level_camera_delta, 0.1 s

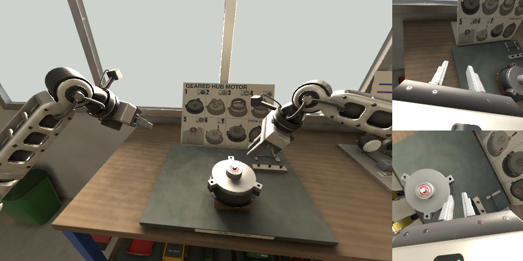R 170 290 372, -35 90 27, 37 -13 92, 21. L -169 226 425, 34 71 62, 88 0 -48, 44. Base. Camera 441, 0 51 86, 100 0 0

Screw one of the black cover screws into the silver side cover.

R514512514497485489500 L500500500 B500500500
